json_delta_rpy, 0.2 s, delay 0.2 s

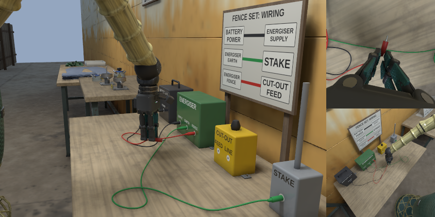R 661 -221 911, 1 -1 -100, -68 -73 0, 12. Base. Camera 337 -1139 1235, 37 90 -23, 93 -38 0

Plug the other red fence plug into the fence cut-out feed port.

{"arm": {"position": {"x": 27.6, "y": -37.8, "z": -1.5}, "rotation": {"roll": 0.2, "pitch": 0.3, "yaw": 10.8}, "grip": 0.00}}
